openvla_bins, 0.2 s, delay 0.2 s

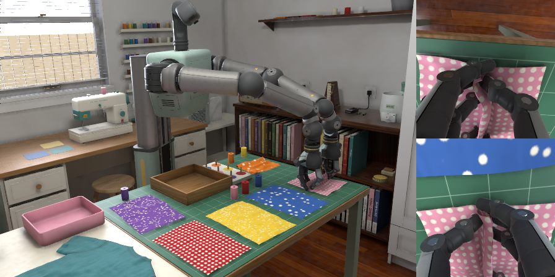R 411 190 1525, 2 96 28, -66 -19 73, 11, tips 0 -13 143, 23 -3 145, 0 16 145, -23 9 145. L 514 162 1611, 3 96 27, 66 19 -73, 1, tips 0 1 143, 23 3 145, 0 -18 146, -23 1 146. Base. Camera 624, -4 -96 -27

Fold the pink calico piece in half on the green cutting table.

129 125 127 130 128 126 10 128 131 127 128 127 127 128 127 128 128 126 128 128 125 127 126 128 129 0 128 126 127 128 129 127 128 130 127 128 129 127 128 128 128
